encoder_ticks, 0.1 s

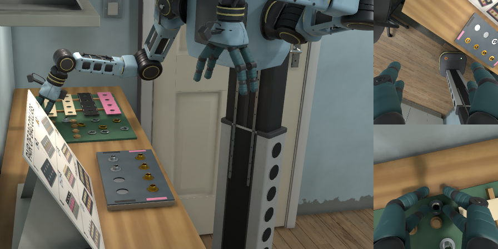R joints -10 28 26 99 20 -77 114, 410 -546 896, 31 -28 -91, -67 -74 -1, 21, tips 19 -18 131, 19 20 131, -19 20 131, -19 -20 131. L joints 126 65 -110 109 109 -98 133, 431 289 1210, 0 0 -100, 0 -100 0, 112, tips 19 66 131, 19 -66 131, -19 -66 131, -19 66 131. Torso joints 816. Base. Camera 1281 969 1494, -69 -64 -34, -69 72 5
1937,2365,2342,3170,2276,1168,3349,21,19,-18,131,19,20,131,-19,20,131,-19,-20,131,3486,2783,798,3283,3283,935,3557,112,19,66,131,19,-66,131,-19,-66,131,-19,66,131,816,0,0,2048

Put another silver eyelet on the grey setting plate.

1936,2362,2340,3163,2273,1178,3348,12,19,-12,131,19,15,131,-19,15,131,-19,-15,131,3486,2783,798,3283,3283,935,3557,112,19,66,131,19,-66,131,-19,-66,131,-19,66,131,816,0,0,2048
